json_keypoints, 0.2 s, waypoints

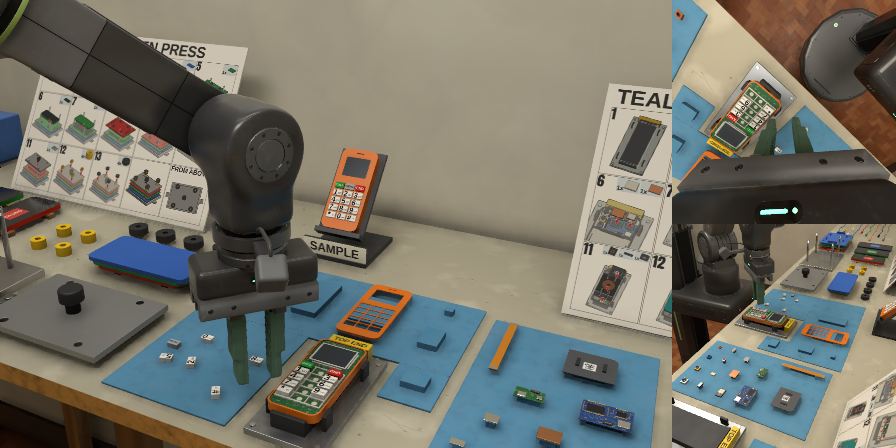R 340 -235 53, 0 0 -100, -71 70 0, 22. Camera -156 -530 454, 84 36 -40, 40 -92 1
{"arm": {"points": [340.6, -234.4, 172.5, 355.2, -249.4, 52.5, 325.5, -219.9, 52.5]}}

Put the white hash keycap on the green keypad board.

{"arm": {"points": [342.1, -220.1, 168.1, 361.2, -228.4, 48.1, 322.5, -212.5, 48.2]}}
